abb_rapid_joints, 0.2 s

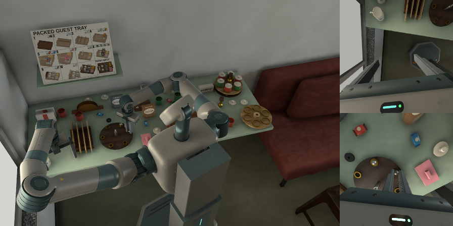R joints 81 11 -95 101 -100 85 -30, 527 48 37, 0 0 -100, -87 -50 0, 16. L joints 19 122 -15 128 118 -76 25, 345 494 290, 0 0 -100, 0 -100 0, 128. Torso joints 661. Base. Camera -576 509 1558, 54 -38 -75, -54 -84 4
T_ROB_R: MoveAbsJ [81.3,11.1,-94.6,100.6,-100.0,85.3,-29.7], vmax, fine, tool0;
T_ROB_R: g_MoveTo 16.4;
T_ROB_L: MoveAbsJ [18.7,121.9,-15.3,128.2,117.8,-76.5,25.3], vmax, fine, tool0;
T_ROB_L: g_MoveTo 128.0;
Set_torso [661.5];
Set_base [0.0,0.0,0.0];

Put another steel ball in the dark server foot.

T_ROB_R: MoveAbsJ [81.0,11.1,-94.8,100.4,-100.4,84.9,-29.9], vmax, fine, tool0;
T_ROB_R: g_MoveTo 11.6;
Set_base [0.0,-0.1,0.0];
